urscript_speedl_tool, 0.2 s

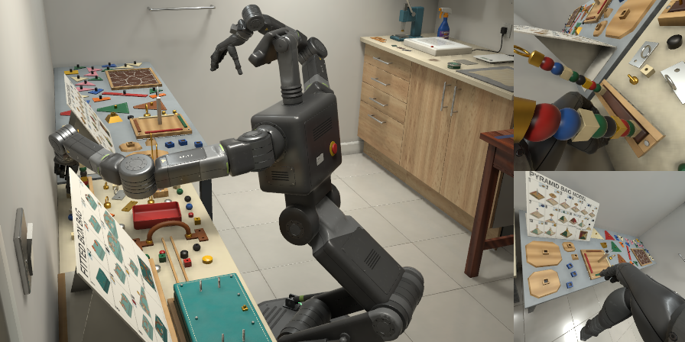R -108 505 2062, 0 100 0, -87 0 49, 96, tips 15 -12 123, 21 106 124, 4 106 125, -13 107 122, -28 104 102. L -596 791 1640, -18 98 -8, 16 -5 -99, 13, tips 15 -27 124, 15 -66 125, 6 -43 75, -10 -40 66, -22 -40 59. Base. Camera 826, 0 41 91, 100 -1 0

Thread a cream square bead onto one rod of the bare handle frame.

speedl(in_tool([0.000, 0.000, 0.000, 0.00, 0.00, 0.00]), a=5) # right
rq_move(0) # right
set_thumb([0.000, 0.000, 0.000]) # right
set_index([0.000, 0.000, 0.000]) # right
set_middle([0.000, 0.000, 0.000]) # right
set_ring([0.000, 0.000, 0.000]) # right
set_little([0.000, 0.000, 0.000]) # right
speedl(in_tool([0.010, -0.001, 0.067, 0.00, 0.00, 0.00]), a=5) # left
rq_move(221) # left
set_thumb([0.000, 0.000, 0.000]) # left
set_index([0.000, 0.000, 0.000]) # left
set_middle([0.000, 0.000, 0.000]) # left
set_ring([0.000, 0.000, 0.000]) # left
set_little([0.000, 0.000, 0.000]) # left
set_base([0.000, 0.000, 0.00])
